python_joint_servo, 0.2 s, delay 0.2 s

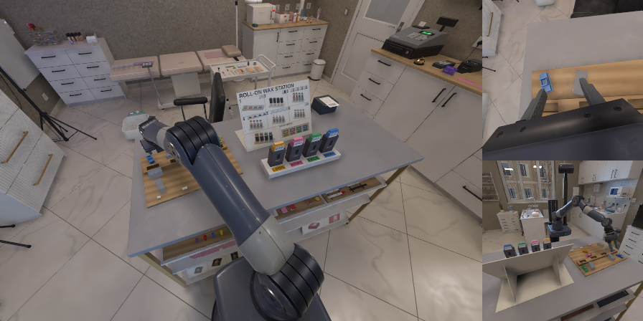R joints -26 62 46 -7 39 13, 732 303 974, 51 16 -85, 29 -96 0, 67. Torso joints 551. Base. Head -18 48. Camera 17 130 1575, 64 -21 -74, -32 -95 0
arm.servo_j([-0.446, 1.089, 0.810, -0.124, 0.686, 0.224])
arm.gripper.move(0.067)
torso.move(0.551)
base.move(0.000, 0.000, 0.000)
head.move(-0.322, 0.831)

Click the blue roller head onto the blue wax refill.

arm.servo_j([-0.510, 1.257, 0.563, -0.154, 0.721, 0.262])
